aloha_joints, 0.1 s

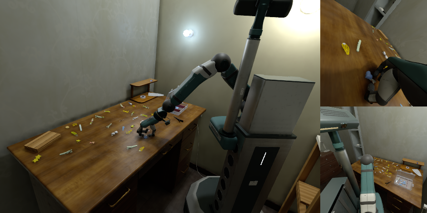R joints -89 38 104 -1 0, 55 604 747, 0 3 -100, 1 100 3, 14, tips 17 27 106, 17 67 108, 6 44 74. Torso joints 484. Base. Camera -823 637 1342, 91 -10 -41, -8 -99 8
[-1.554, 0.667, 1.823, -0.026, -0.003, 0.14, 0.017, 0.027, 0.106, 0.017, 0.067, 0.108, 0.006, 0.044, 0.074, 0.484, 0.000, 0.000, 0.000]

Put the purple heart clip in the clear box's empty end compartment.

[-1.554, 0.672, 1.823, -0.031, -0.002, 0.15, 0.017, 0.026, 0.107, 0.017, 0.067, 0.108, 0.006, 0.044, 0.074, 0.484, 0.000, 0.000, 0.000]
